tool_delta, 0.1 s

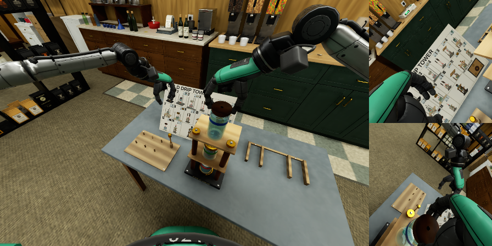R 105 237 297, -1 100 0, -90 -1 44, 49, tips 15 13 124, 23 78 125, 6 77 125, -10 42 56, -22 42 51. L -79 327 457, 0 100 1, -72 1 -69, 36, tips 15 -21 124, 24 -73 125, 6 -72 126, -10 -40 66, -22 -39 59. Base. Head 0 43. Camera 1389, 0 72 70, 100 0 0

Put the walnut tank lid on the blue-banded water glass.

R500501504500500500485t500511499i500495499m500495499r500500500l500500500 L500500500t500500500i500499500m500500500r500500500l500500500 B500500500 E499499
